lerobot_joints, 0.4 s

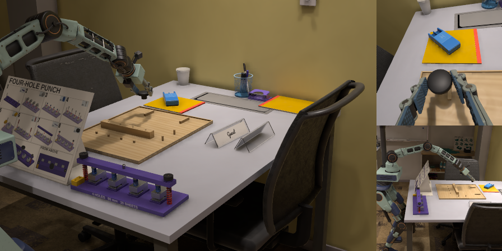R joints -15 69 -18 55 73 21 113, 877 152 115, 69 26 -67, 36 -93 1, 50. Torso joints 339. Base. Camera -712 -1403 762, 72 60 -34, 63 -78 -2
{"j1.pos": -14.9, "j2.pos": 69.3, "j3.pos": -17.7, "j4.pos": 55.1, "j5.pos": 72.7, "j6.pos": 20.8, "j7.pos": 112.5, "grip.pos": 36, "t1.pos": 339.4, "forward.pos": 0.0, "left.pos": 0.0, "turn_left.pos": 0.0}

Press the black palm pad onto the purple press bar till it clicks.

{"j1.pos": -2.2, "j2.pos": 50.0, "j3.pos": -1.7, "j4.pos": 86.2, "j5.pos": 96.2, "j6.pos": 14.8, "j7.pos": 70.8, "grip.pos": 29, "t1.pos": 337.8, "forward.pos": 0.0, "left.pos": -0.1, "turn_left.pos": 0.0}
